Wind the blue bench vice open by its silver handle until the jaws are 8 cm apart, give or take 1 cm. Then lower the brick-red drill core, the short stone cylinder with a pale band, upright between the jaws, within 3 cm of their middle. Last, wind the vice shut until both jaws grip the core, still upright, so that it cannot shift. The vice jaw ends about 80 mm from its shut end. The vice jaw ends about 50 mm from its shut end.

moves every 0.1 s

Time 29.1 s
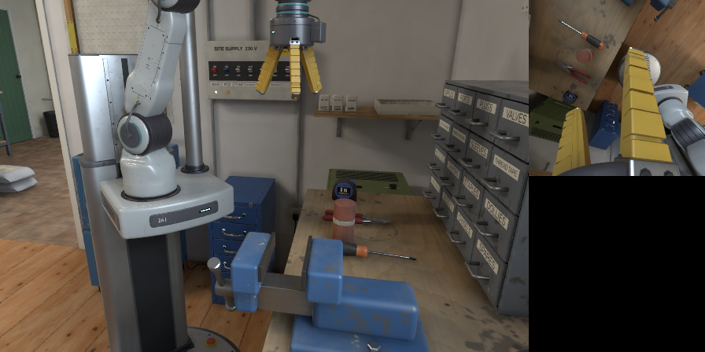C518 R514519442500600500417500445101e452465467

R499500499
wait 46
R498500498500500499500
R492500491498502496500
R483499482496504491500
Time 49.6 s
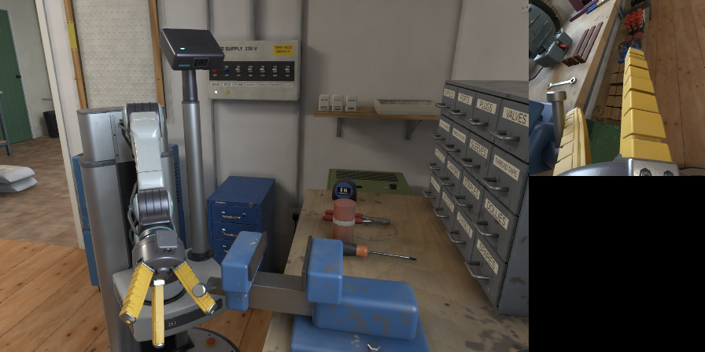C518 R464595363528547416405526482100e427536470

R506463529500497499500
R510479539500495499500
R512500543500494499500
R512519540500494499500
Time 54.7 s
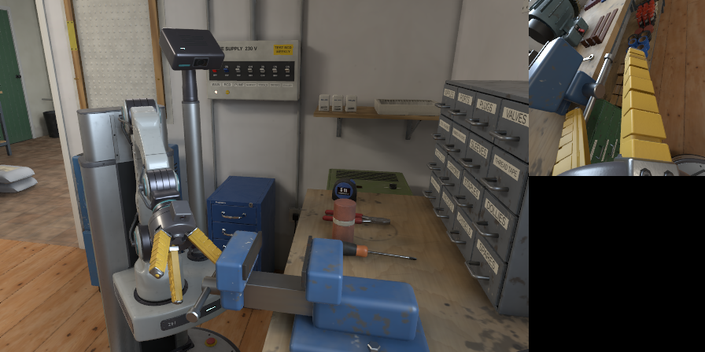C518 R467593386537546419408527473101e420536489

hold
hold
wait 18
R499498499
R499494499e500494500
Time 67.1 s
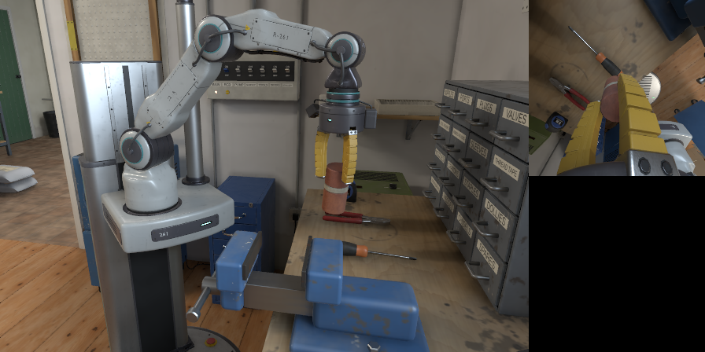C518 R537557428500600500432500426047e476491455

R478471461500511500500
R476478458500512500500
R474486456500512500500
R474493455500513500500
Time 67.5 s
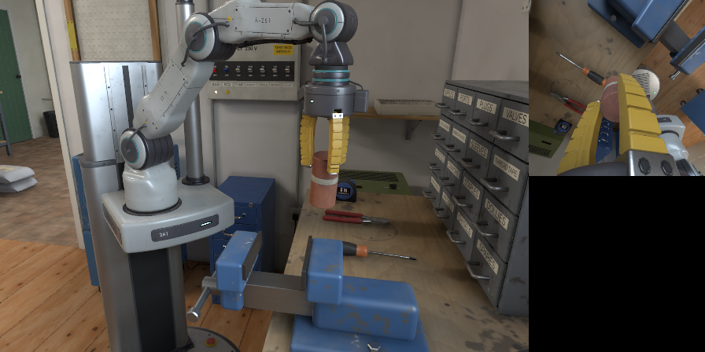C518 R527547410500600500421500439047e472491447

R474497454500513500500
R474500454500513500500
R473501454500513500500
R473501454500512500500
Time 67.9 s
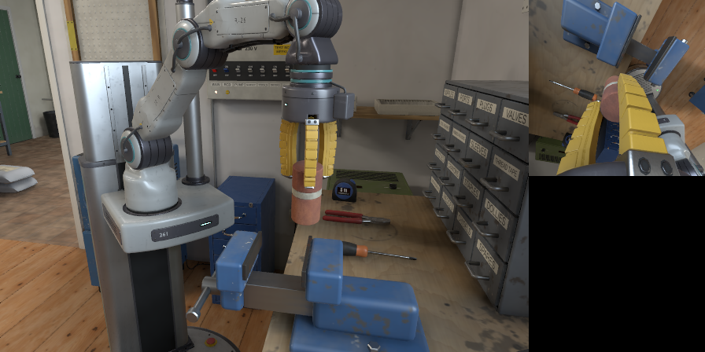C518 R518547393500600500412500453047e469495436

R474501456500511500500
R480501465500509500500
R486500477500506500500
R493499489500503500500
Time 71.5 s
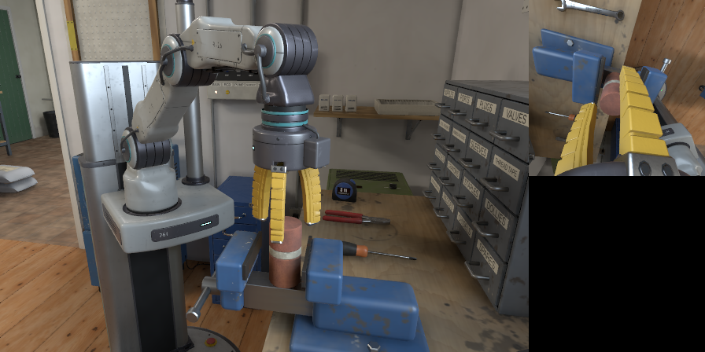C518 R507557373501600499405500470070e466501426

R485449497492503494533
R478455496489504492500
R475467496487504490500
R473477495485504490500
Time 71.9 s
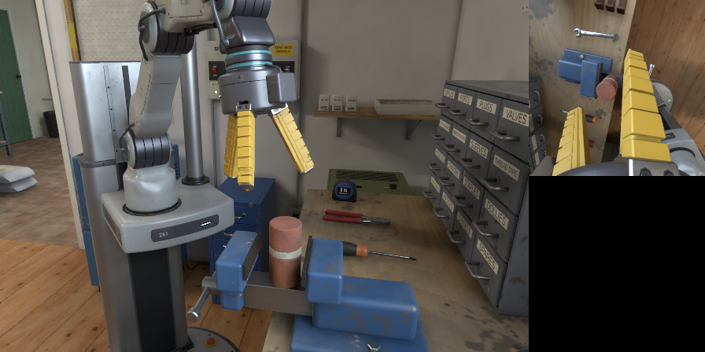C518 R498540372513598482404508474100e455487435

R471481495484505490500
R469483495483505489500
R468483495482506489500
R467483494481506490500
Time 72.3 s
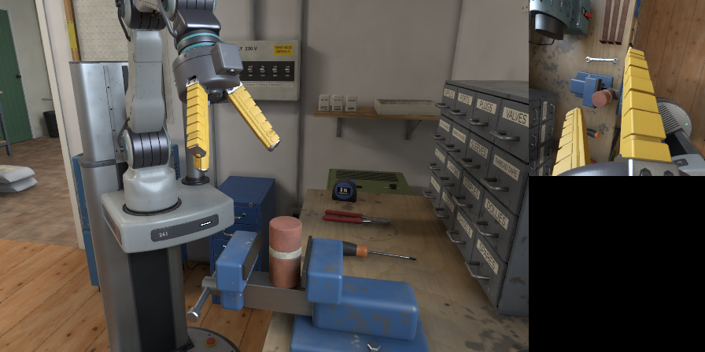C518 R487533370523588459404516478100e440475452

R466483493480506490500
R465483493480506491500
R465483493480507492500
R466483492479507492500
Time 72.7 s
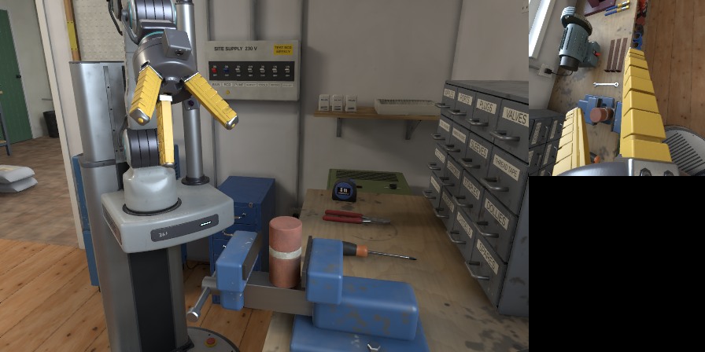C518 R473526368529569434404523482100e429470468

R467484493480507493500
R473487495484506495500
R480490496488504497500
R489495496
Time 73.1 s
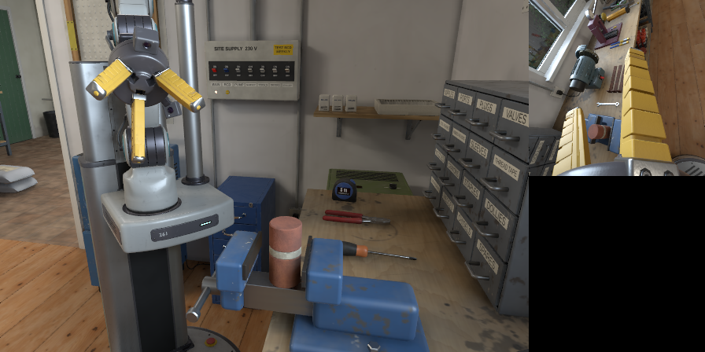C518 R462520366528548417405527483100e425469476

R496499497498501499500
R499500498
hold
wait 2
R500501498
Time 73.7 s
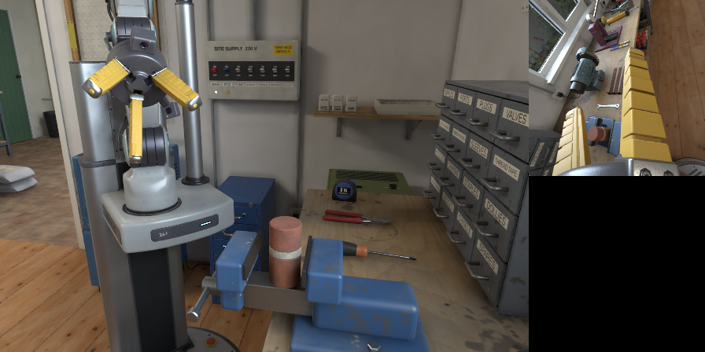C518 R461520366528546416405527484100e425469476

R500502497
hold
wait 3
R500500499
R500501499
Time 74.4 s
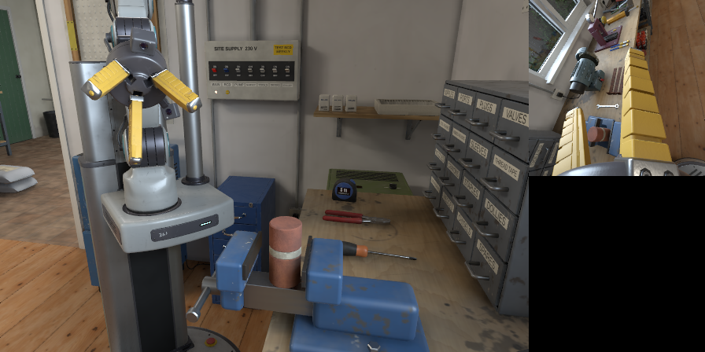C518 R461520366528546416405527484100e425469476

R500505499e500504500
R500510499e500509500
R500514499e500514500
R500517499e500518500
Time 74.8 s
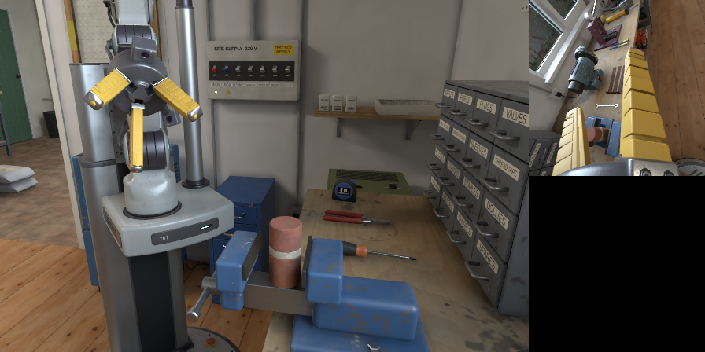C518 R462524366528546416405527484100e425472476

R500522499e500521500
R500525499e500522499
R499527499e501522498
R499524499e500521499
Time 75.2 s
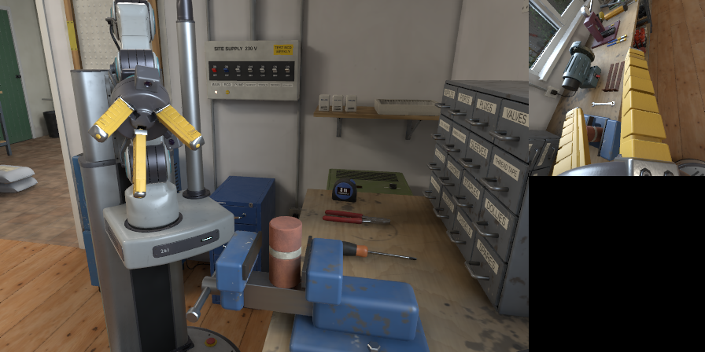C518 R462534365528546416405527484100e426481475

R500522499e500521500
R500520499e500521501
R500521500e500521500
R499520500e500520501
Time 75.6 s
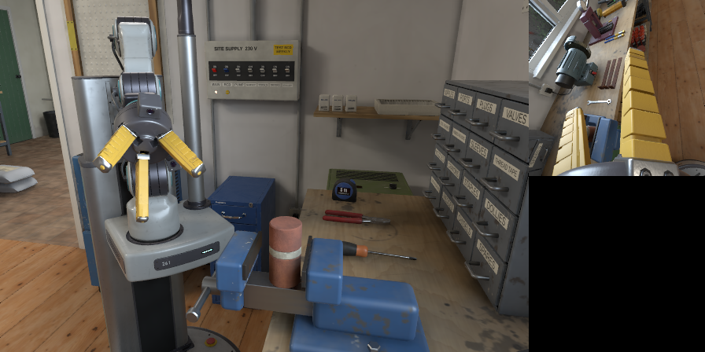C518 R462544366528546416405527484100e426490475

R500521499e500520500
R500521499e500521500
R500522499e500521500
R499520499e500521500
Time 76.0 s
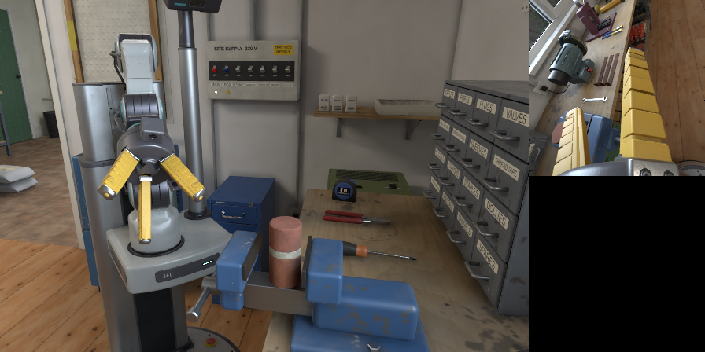C518 R462553366528546416405527484100e426499475

R499520499e500521500
R500521499e500521500
R500521499e500521500
R500521499e500521500
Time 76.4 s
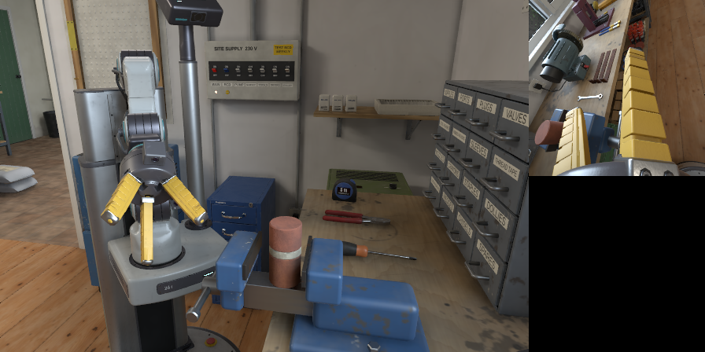C518 R462562365528546416405527484100e426508475

R500521499e500521500
R500522500e500521500
R500521500e500521500
R500520499e500521500
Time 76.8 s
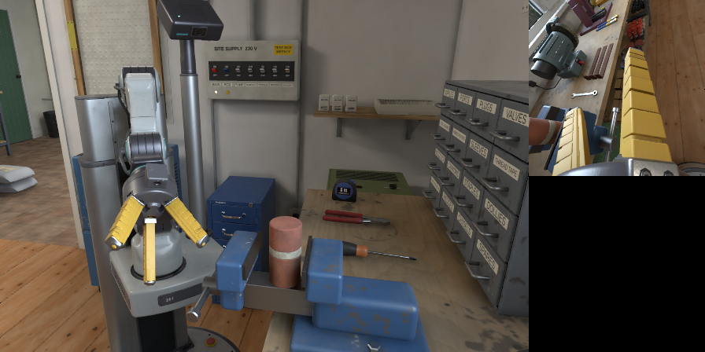C518 R462571366528546416405527484100e426517475

R499520499e500521500
R499521499e500521500
R500521499e500521500
R500521499e500521500
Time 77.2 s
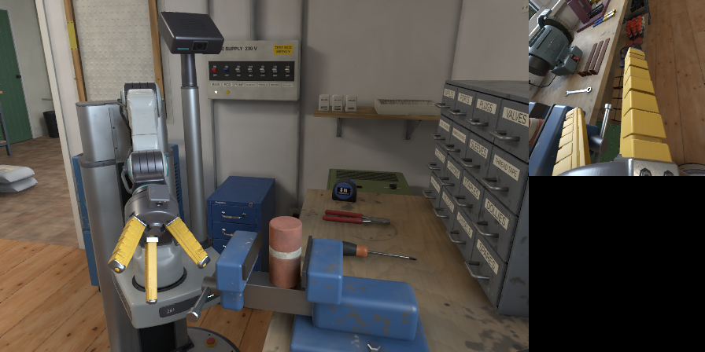C518 R462579365528546416405527484100e426526475

R500520499e500521501
R500518500e499521502
R500514500e499519502
R500509499e500513501
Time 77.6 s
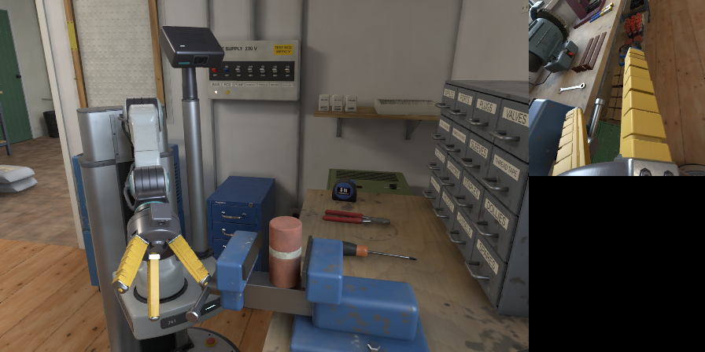C518 R462587366528546416405527484100e425535476

R499504499
hold
hold
hold
hold
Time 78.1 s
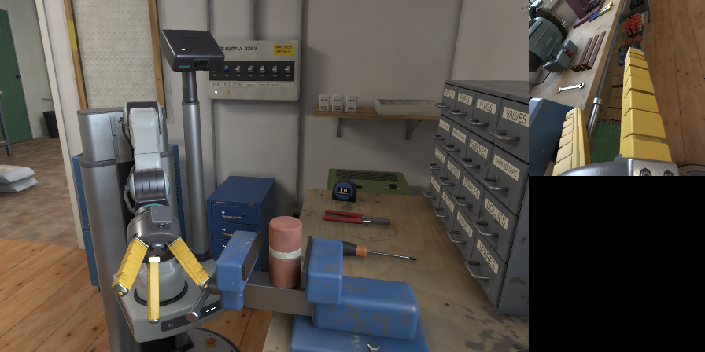C518 R461588366528546416405527484100e425536476

R500501499
R500509496
R499522490500501500500
R499536493
R502545504500499500500
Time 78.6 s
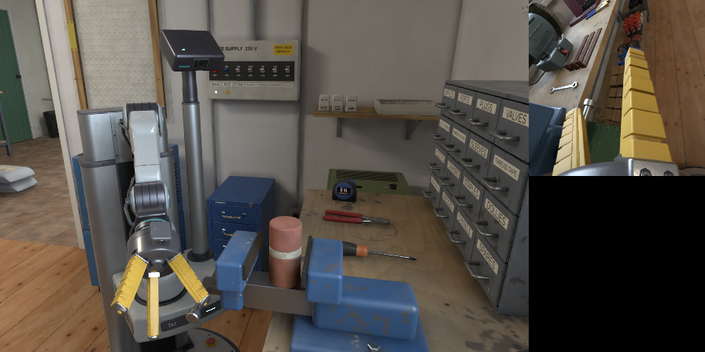C518 R461595363527546415405527484101e427537471

R506544520501497501500
R509533534501495501500
R512515542501493502500
R513493543500492501500
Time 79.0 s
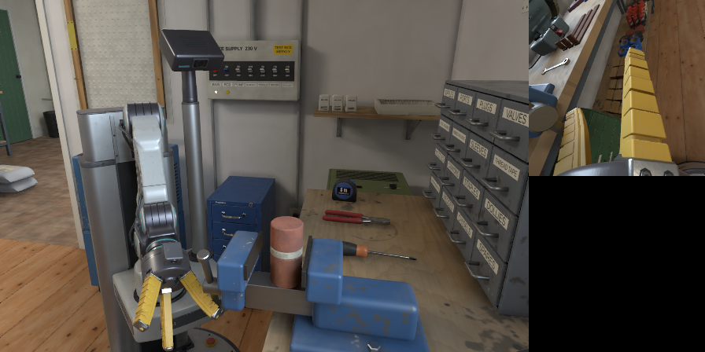C518 R465608375532547418406528479100e427537472

R511473535499493501500
R507459522499495502500
R503452504499498501500
R499453485499502500500
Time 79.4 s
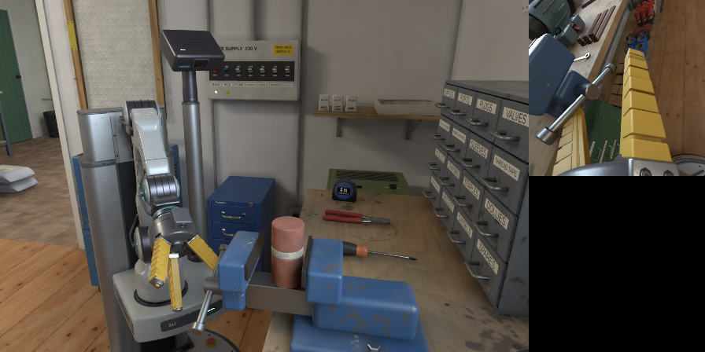C518 R467596384536547420407527474099e420537487

R495465469499504499500
R491484458500506499500
R490506456500507499500
R490527461499506499500
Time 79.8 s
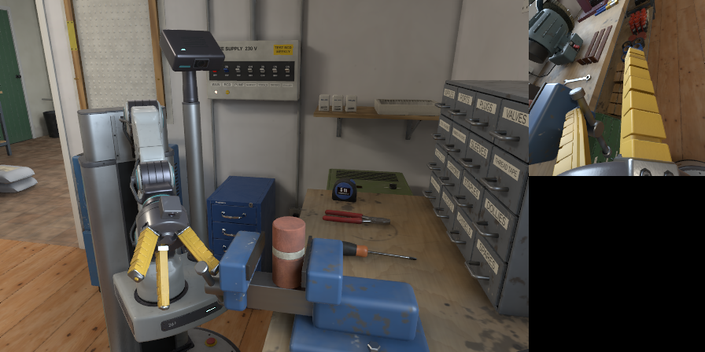C518 R465586369530547417405526480101e425536478

R493542476
R497551494500501499500
R502547514501499500500
R507537531501496501500
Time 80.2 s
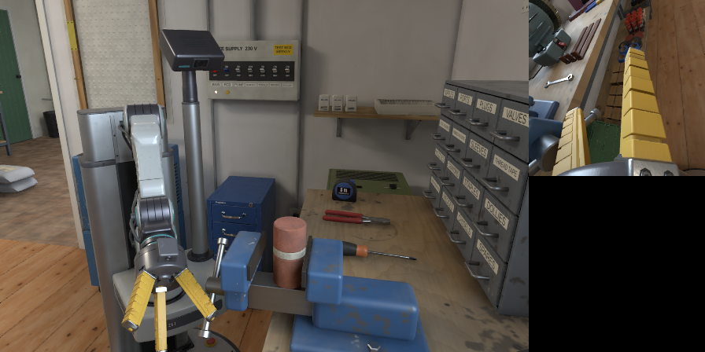C518 R464603365529546416406528482100e428537468

R510520542501493502500
R512498545500492502500
R511477537500493501500
R508462524500495501500
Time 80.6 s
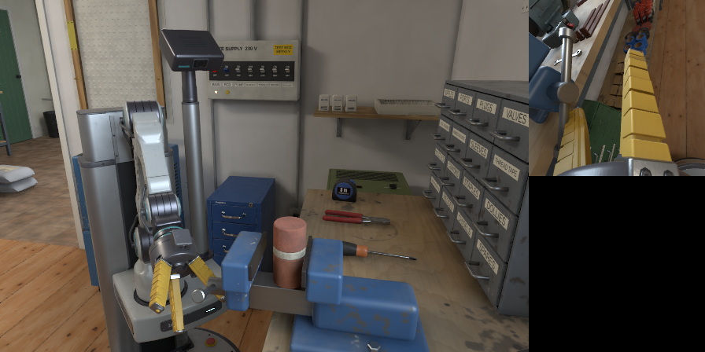C518 R468605380536546419407528475099e424536480

R504454507
R499453488499501501500
R494464471499504500500
R491481459499506499500
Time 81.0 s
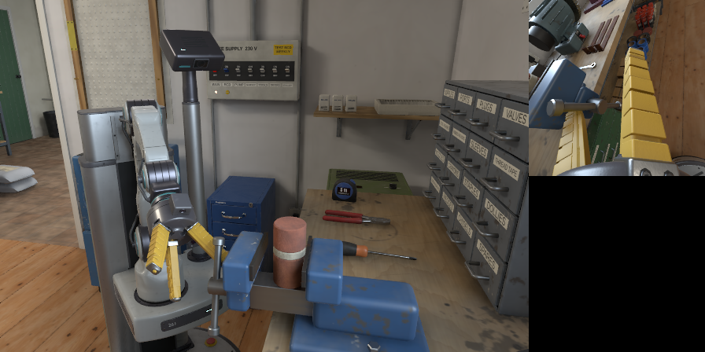C518 R468586378535547419407526475101e422537485

R490504456500507499500
R491525460500506499500
R493541474500504499500
R497551491
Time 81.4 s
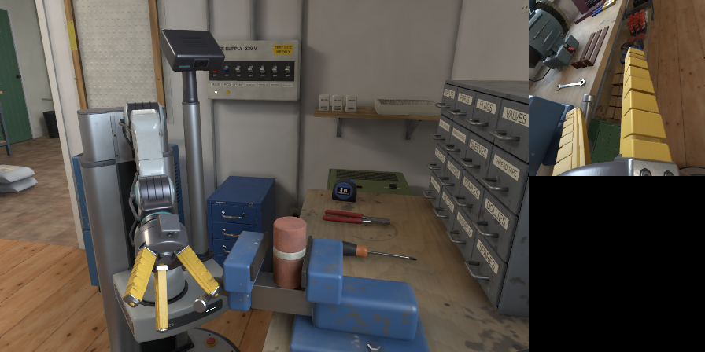C518 R465593363529546416405527481101e427537471

R501550511500499500500
R506541530501496501500
R509524542501494501500
R512502546500492501500
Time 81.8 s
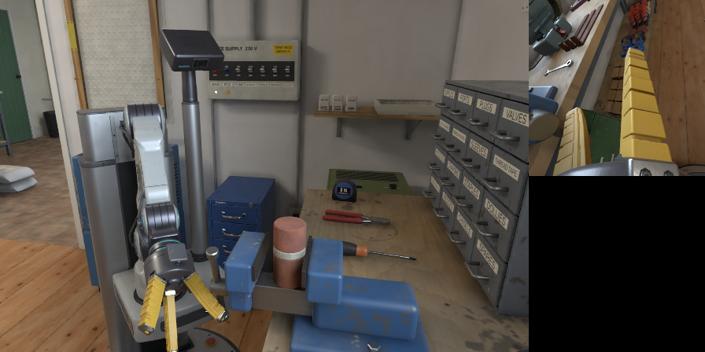C518 R467607372533546418407528478100e428537470

R512481539500492502500
R509465528500494502500
R505455512
R501452493499500500500
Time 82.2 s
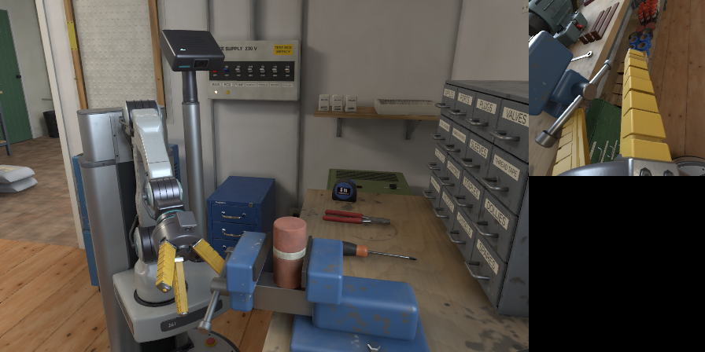C518 R470595383538547420408526472099e421537485

R497463475500504500500
R493479461500506499500
R491501456500507499500
R491523459500506499500
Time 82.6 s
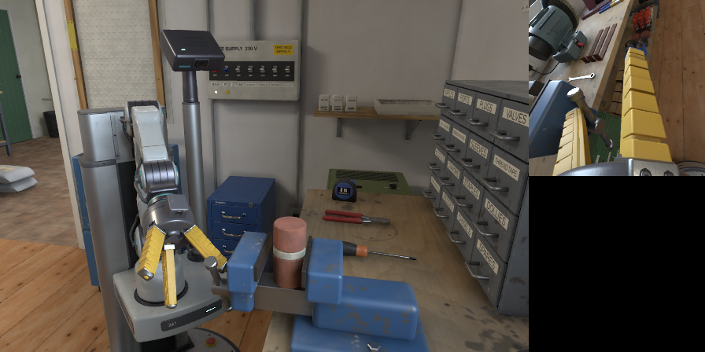C518 R468586369532547418406526478101e425536478

R493539471500504499500
R496550489
R500550509500499500500
R505543527501496500500
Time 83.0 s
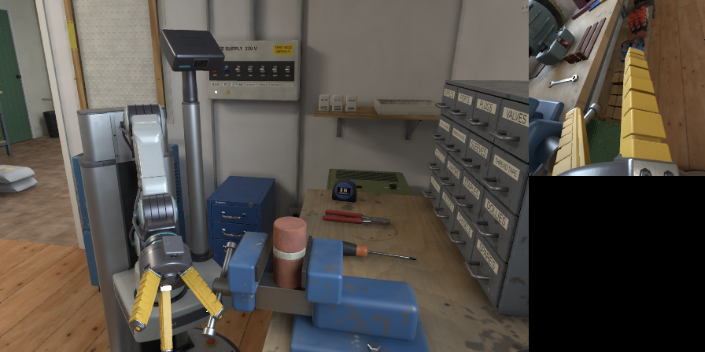C518 R467600363530546417406527481101e429537466

R506532530501496501500
R504518519
R501507506500498502500
hold
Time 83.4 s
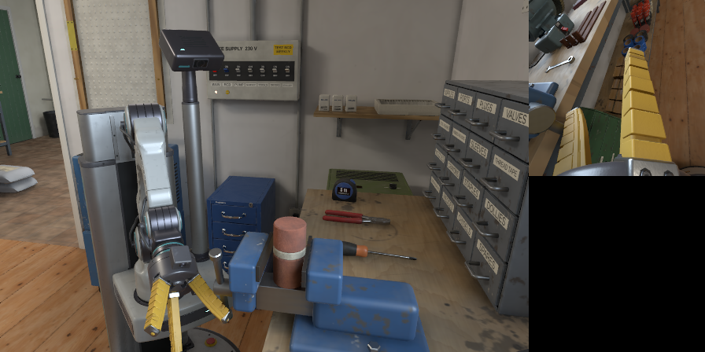C518 R469609371534546418407528477101e429537467

hold
hold
hold
hold
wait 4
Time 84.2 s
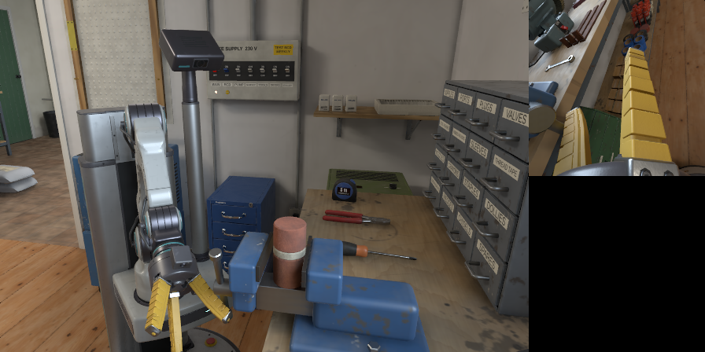C518 R469609371534546418407528477101e429537467

R500503501
hold
hold
R499503501
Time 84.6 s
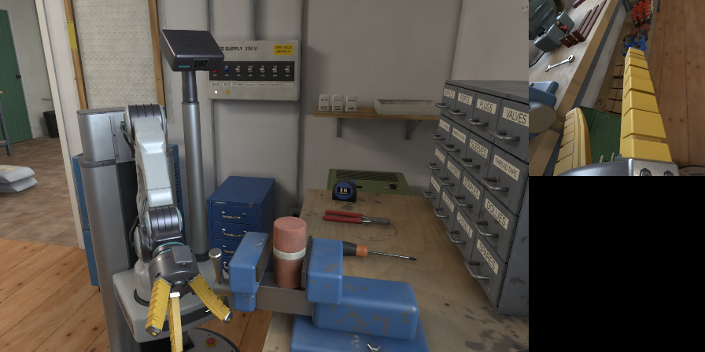C518 R469609371534546418407528477101e429537467

hold
hold
R505496520500497501500
R510487536500494501500
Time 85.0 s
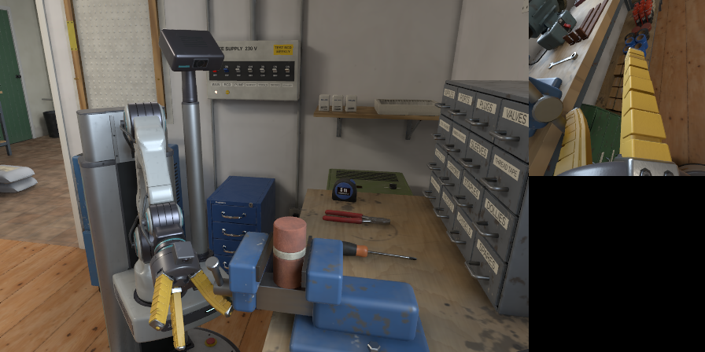C518 R470607376536546419407528474100e428537470

R510472535500493501500
R507461523
R503454504
R499455486499502500500
